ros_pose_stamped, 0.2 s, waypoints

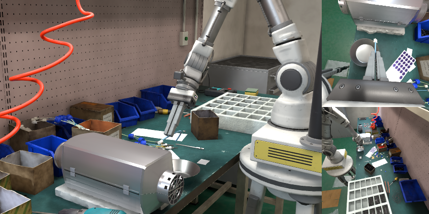R 319 236 130, 1 62 -79, 100 0 1, 3. Camera -240 1157 488, 52 -81 -25, -84 -54 2
pose: {position: {x: 0.3185, y: 0.2360, z: 0.1299}, orientation: {x: -0.668, y: -0.669, z: -0.233, w: 0.228}}
gripper: {position: 0.0031}

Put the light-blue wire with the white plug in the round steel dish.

pose: {position: {x: 0.3138, y: 0.2381, z: 0.1111}, orientation: {x: -0.668, y: -0.669, z: -0.234, w: 0.228}}
gripper: {position: 0.0000}
